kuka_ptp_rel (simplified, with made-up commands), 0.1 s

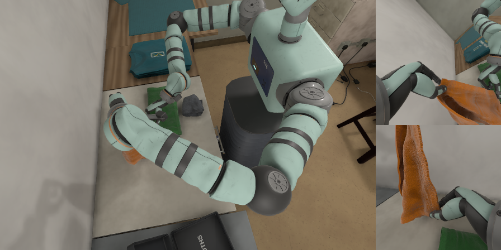R joints 84 37 -84 107 37 -65 156, 528 75 968, 18 69 -70, 98 -18 8, 0, tips 13 31 106, 16 43 106, 5 37 56. L joints 96 69 -68 84 148 -61 -19, 576 145 1185, 14 -31 -94, -39 85 -34, 0, tips 15 -33 103, 14 -47 105, 6 -38 52. Torso joints 249. Base. Camera 426 501 1648, -4 -51 -86, -98 17 -5

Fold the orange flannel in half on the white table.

R: SET_middle({middle_x 0.1, middle_y 0.0, middle_z -1.2})
